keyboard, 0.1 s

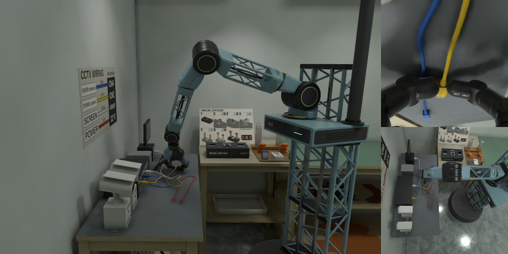R -83 599 1634, 3 88 47, -96 -10 24, 8, tips 0 -19 157, 30 114 166, 0 13 160, -30 105 172. Camera 611, 0 21 98, 100 -1 0

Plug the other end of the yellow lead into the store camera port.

> r6 s1 x8 index 0 -3 1 middle 0 1 1 ring 0 -1 0
